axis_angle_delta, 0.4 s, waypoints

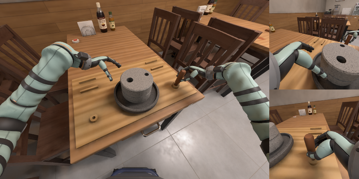R 631 -250 85, -13 76 -64, 99 17 0, 22, tips 13 20 104, 18 55 105, 4 56 105. L 600 92 153, -18 -67 -72, -97 26 0, 81, tips 13 11 103, 18 -89 104, 4 -90 105. Base. Head 0 31. Camera 264 0 442, 62 0 -78, 0 -100 0

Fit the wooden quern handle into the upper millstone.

right position: 0.0 0.0 2.5; gripper: 0.7; thumb: 0.1 1.1 -0.2; index: -0.1 -0.8 -0.2; middle: 0.0 -0.4 -0.1
left position: 0.0 0.0 0.0; thumb: 0.0 -0.1 0.1; index: 0.0 0.1 0.0; middle: 0.0 0.0 0.0
base: 0.0 0.0 0.0
